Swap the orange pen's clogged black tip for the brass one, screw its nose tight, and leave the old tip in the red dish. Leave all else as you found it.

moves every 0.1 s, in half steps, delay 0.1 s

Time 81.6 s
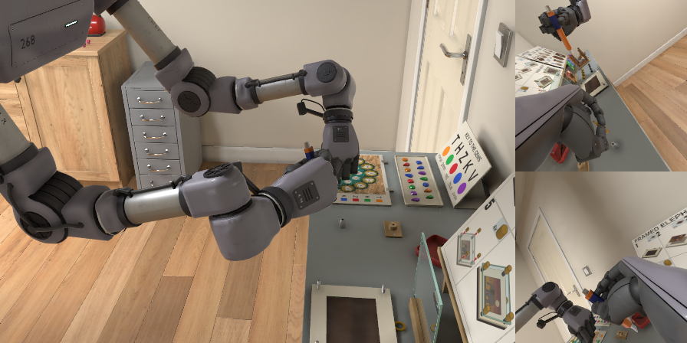C529 R523609452515520597592462494008t515534624i521558625m505557625r488543556l472540551e415610429 L535643496507600494504506600000t515462608i521448610m505456567r488459559l473461554e457604533

R567548514503506494500 L517428419481482488500
R563550516503508497500 L514422419478480488500
R557550516500512500500 L511418425476482488500
R548548516499512501500 L507416432474482489500
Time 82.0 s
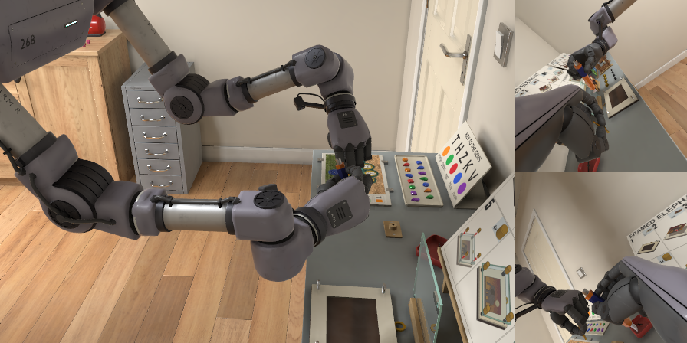C529 R535618455520518596591459489008t514534624i521558625m505557625r488543556l472540551e428603427 L538628480517597482493519598000t515462608i521448610m505456567r488459559l473461554e455605524

R541542515499510501500 L506418439476482491500
R531532511497510503500 L504436449479486493500
R520522508 L505462463484490496500
R507514507 L502488480491496497500
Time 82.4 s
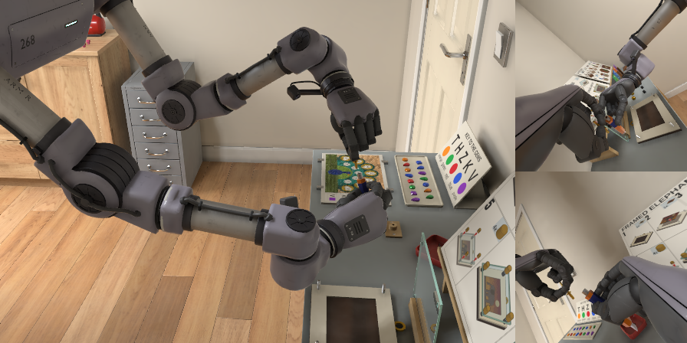C529 R543626458527519595590461483008t514534624i521558625m505557625r488543556l472540551e436596425 L540612467525591468482537591000t515462608i521448610m505456567r488459559l473461554e452605517

L504502490
L503506497
hold
R500500500500502500500
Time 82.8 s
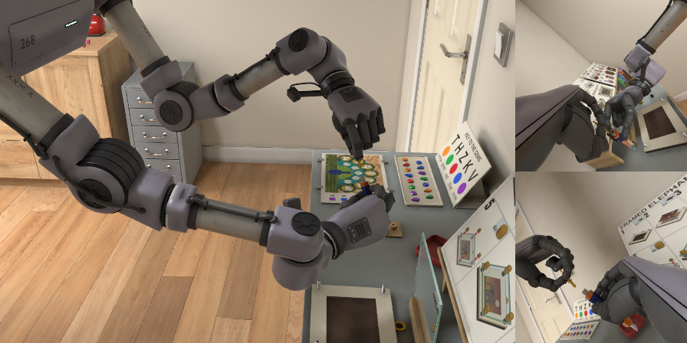C529 R544627458527519594590461483008t514534624i521558625m505557625r488543556l472540551e437595425 L541613465526591467483538591000t515462608i521448610m505456567r488459559l473461554e452605517

hold
hold
hold
hold
R501500499
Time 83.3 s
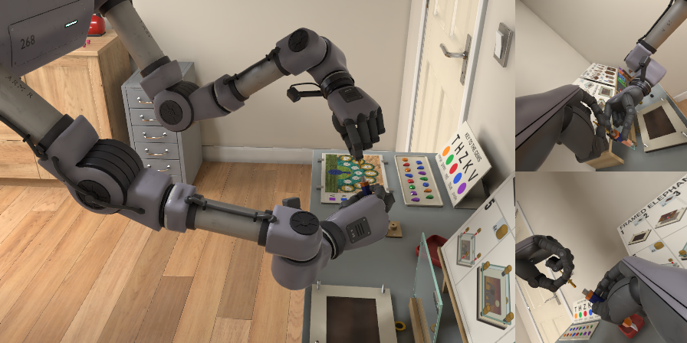C529 R544627458528519594590461482008t514534624i521558625m505557625r488543556l472540551e436596426 L541613465526591467483538591000t515462608i521448610m505456567r488459559l473461554e452605517

hold
hold
hold
L499502499496500499500
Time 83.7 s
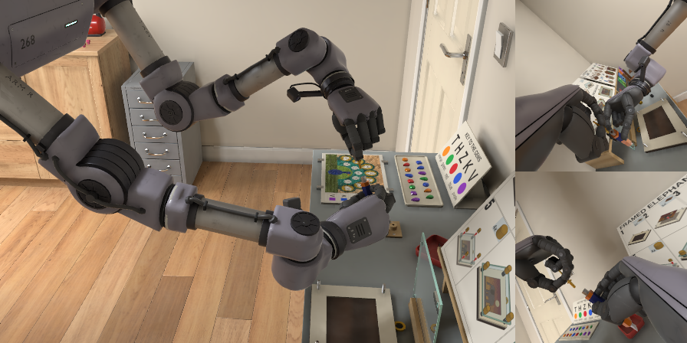C529 R544627458528519594590461482008t514534624i521558625m505557625r488543556l472540551e437596425 L541613465526591467483538591000t515462608i521448610m505456567r488459559l473461554e452605517

L500502497491500495500i500504497
L499504499488500492500
L499506499487500490500
L500506497486502492500
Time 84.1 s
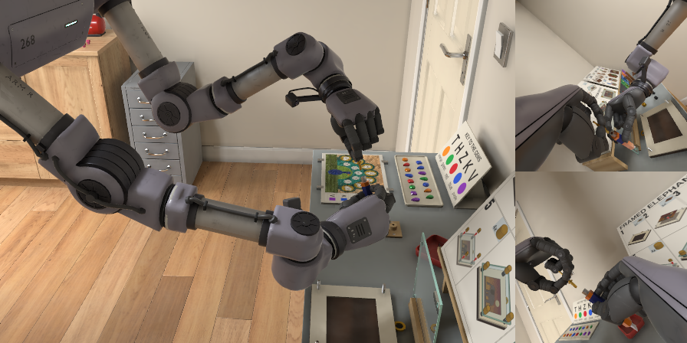C529 R544627458527519594590461482008t514534624i521558625m505557625r488543556l472540551e437596425 L540613464531585459485547587000t515462608i521448609m505456567r488459559l473461554e449607519

L500506497486502492500
L501508499491500495500
R500500500 L501508499
Rt505535483 L503504497499500499500
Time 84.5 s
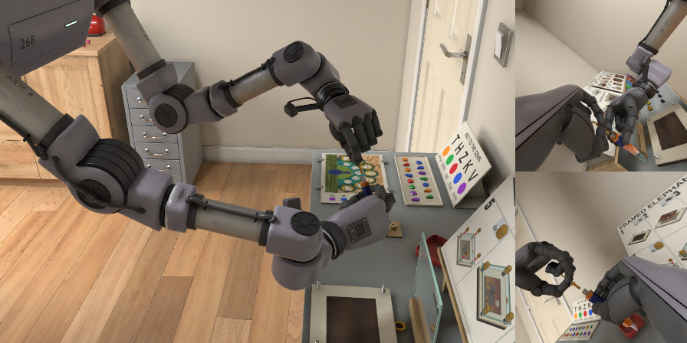C529 R544627458528519594590461482008t514534624i521558625m505557625r488543556l472540551e437596425 L541615464534582454487552584000t515462608i521448609m505456567r488459559l473461554e448608522

L501502499
hold
hold
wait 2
L501502499
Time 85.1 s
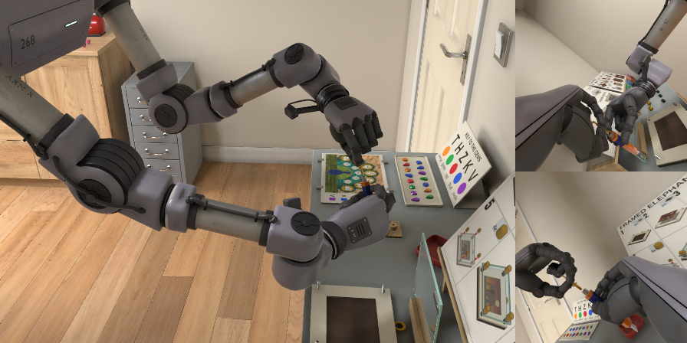C529 R544627458528519594590461482008t515534624i521558625m505557625r488543556l472540551e437596425 L541615464534582454488553584000t515462608i521448609m505456567r488459559l473461554e448608522

L503504497499500501500
L503506497
L503508497
L503508497
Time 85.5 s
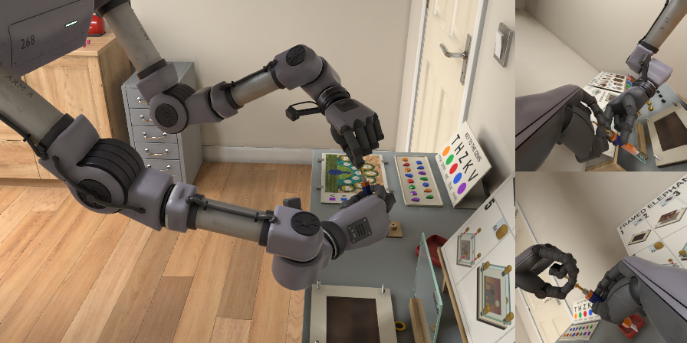C529 R544627458528519594590461482008t515534624i521558625m505557625r488543556l472540551e437596425 L542616463534582453487553584000t515462608i521448609m505456567r488459559l473461554e448608522

L503508497
L503508497
L503508497
L503508497
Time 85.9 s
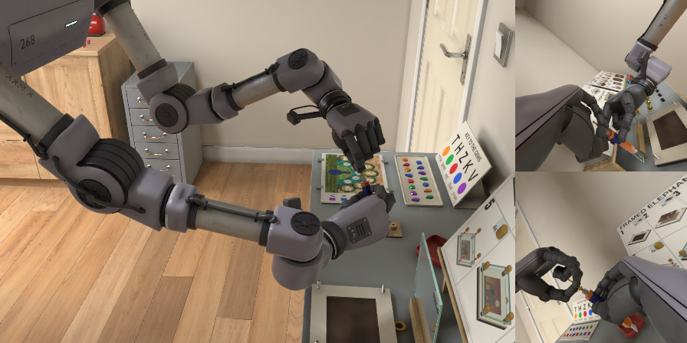C529 R544627458528519594590461482008t515534624i521558625m505557625r488543556l472540551e437596425 L542618462534582453487553584000t515462608i521448609m505456567r488459559l473461554e448608522

hold
hold
hold
Lt501499500i500502499
Lt500500499i500501500
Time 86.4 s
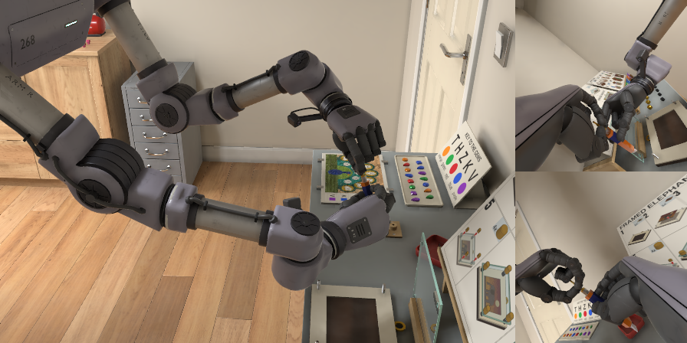C529 R544627458528519594590461482008t515534624i521558625m505557625r488543556l472540551e437596425 L542619462534582453487553584000t515462608i521448609m505456567r488459559l473461554e449608521

Lt500501500i500499500
Lt500501500
Lt500501500i500498500
Lt500502500i500498500
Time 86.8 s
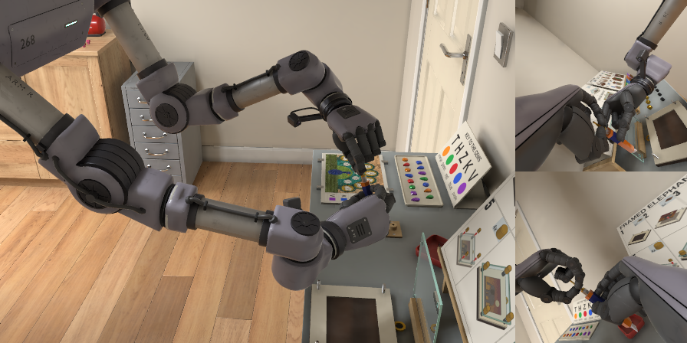C529 R544627458528519594590461482008t515534624i521558625m505557625r488543556l472540551e437596425 L542619462534582453487553584000t515463608i521447610m505456567r488459559l473461554e448608521

Lt500505500i500495500
Lt500505500i501493500m500500504r500501503l500501503
Lt500503500m500500505r500501505l500501504
Lm500500506r500501505l500501504
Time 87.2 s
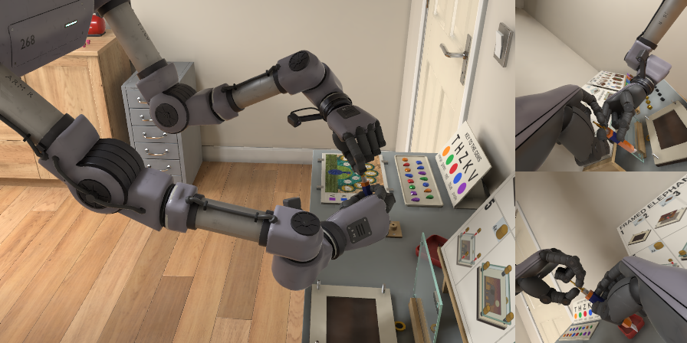C529 R544627458528519594590461482008t515534624i521558625m505557625r488543556l472540551e437596425 L542619462534582453487553584005t515468608i522440610m505457570r489460562l473462556e448608521

Ll500501503
Lr500500502
L499496501m500500501
L496488504m500500501
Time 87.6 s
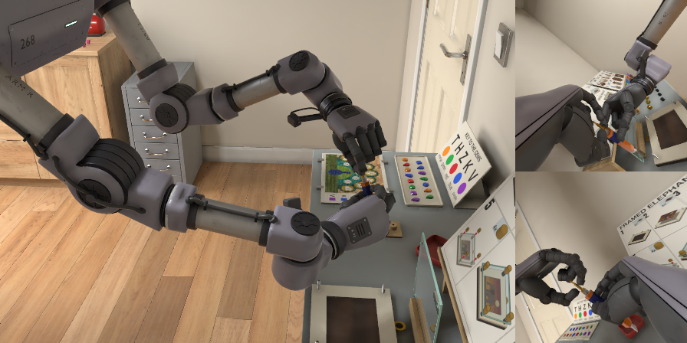C529 R544627458528519594590461482008t515534624i521558625m505557625r488543556l472540551e437596425 L542618462534582453487553584005t515468608i522439610m505457573r489460566l473463559e448608521

L493478510
L491466519501500501500
L495468537506496506500t500503500i500497500
L506482561513492512500t500504500i500495500
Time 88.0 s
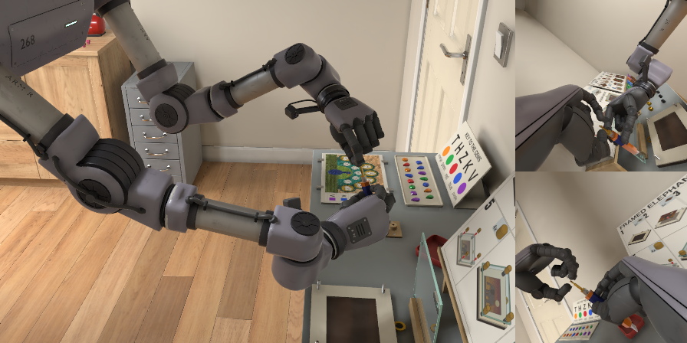C529 R544627458527519594590461482008t515534624i521558625m505557625r488543556l472540551e437596425 L541613466533583454486552584005t515468608i522439610m505457574r489460566l473463559e449608524

L515500580517488519500t500504500
L521508597520484525500
L522522599520482525500
L520540580517480522500
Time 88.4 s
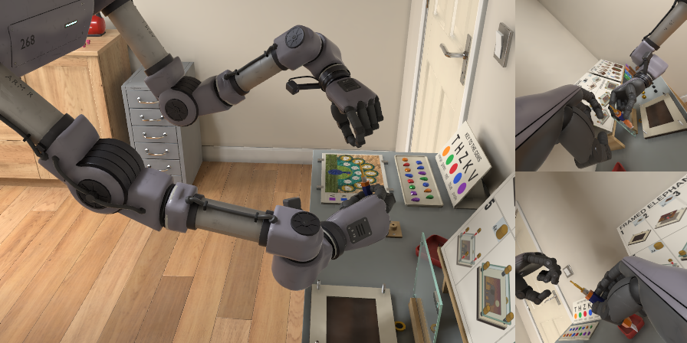C529 R544627458528519594590460482008t515534624i521558625m505557625r488543556l472540551e437596425 L544615487522593471468535588012t515472608i523434610m505457574r489460566l473463559e454606536

L517566555517480519500
L513590532515484517500
L506604517513486515500
L497612511514488514500
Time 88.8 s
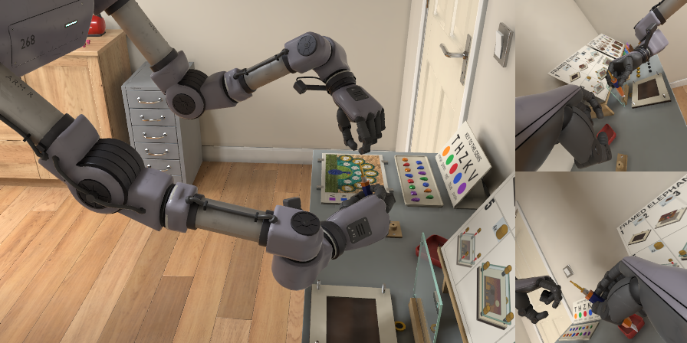C529 R544627458528519594590461482008t515534624i521558625m505557625r488543556l472540551e437596425 L547630496513598482454521586012t515472608i523434610m505457574r489460566l473463559e454607537

L490614510516490512500
L482614510517492511500
L479604508516494510500
L480592506514496508500
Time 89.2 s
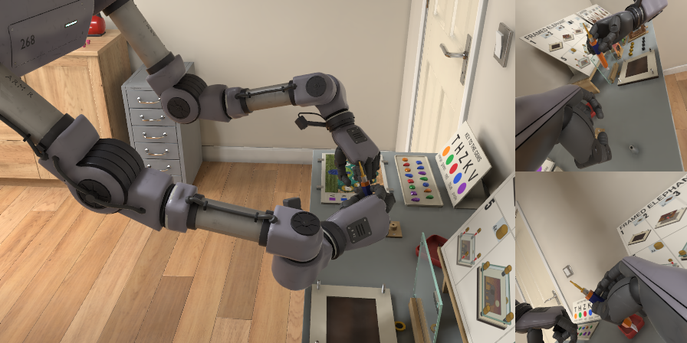C529 R544627458528519594590461482008t515534624i521558625m505557625r488543556l472540551e437596425 L544655500503600494447506584012t515472608i523434610m505457574r489460566l473463559e451608533

L485566505510498504500
L493540502504498501500
L497520500
hold
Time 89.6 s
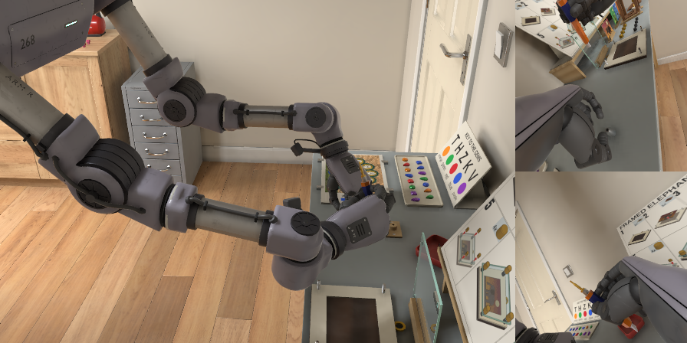C529 R544627458528519594590461482008t515534624i521558625m505557625r488543556l472540551e437596425 L541668501500600500445500583012t515472608i523434610m505457574r489460566l473463559e451608531

hold
hold
L500500500
L500502500
L500508500
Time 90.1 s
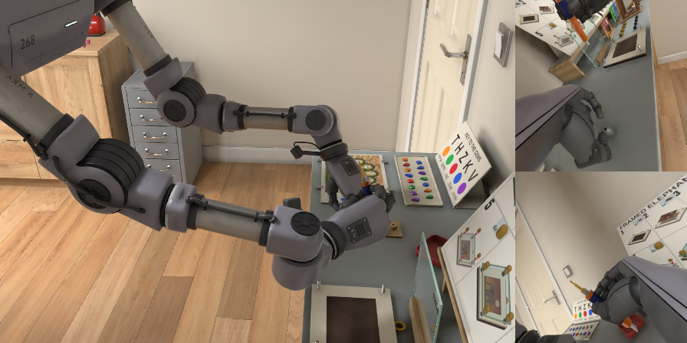C529 R544627458528519594590461482008t515534624i521558625m505557625r488543556l472540551e437596425 L541668501500600500445500583012t515472608i523434610m505457574r489460566l473463559e451608531

L501514499
L501522499
L501528501
L501522501
